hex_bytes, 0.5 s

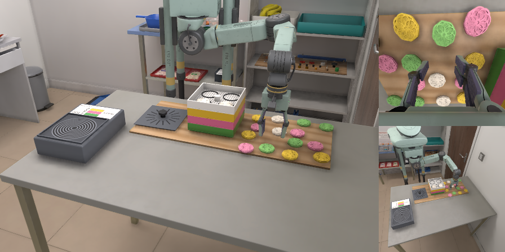R 271 608 1041, 1 100 0, -92 0 39, 60. Base. Camera 656, -1 49 87, 100 2 0

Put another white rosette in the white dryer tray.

78F7E97E380180295480D800800800
